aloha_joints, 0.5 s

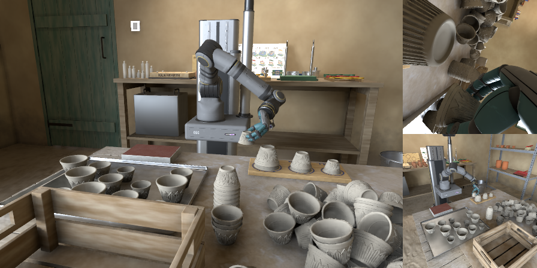R joints -1 52 62 116 66 -96 -113, 439 203 130, 37 -76 -54, 90 43 3, 39, tips 13 12 104, 18 65 105, 4 61 106. Torso joints 243. Base. Camera 1384 247 379, -95 -21 -25, -22 98 0
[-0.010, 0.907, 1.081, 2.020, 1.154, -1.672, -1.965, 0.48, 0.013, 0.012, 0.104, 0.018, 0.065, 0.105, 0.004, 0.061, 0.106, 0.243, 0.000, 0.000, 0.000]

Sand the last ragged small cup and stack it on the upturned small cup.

[-0.312, 1.037, 1.049, 1.761, 0.925, -1.425, -2.215, 0.30, 0.014, 0.025, 0.103, 0.018, 0.055, 0.103, 0.004, 0.055, 0.104, 0.243, 0.000, 0.000, 0.000]
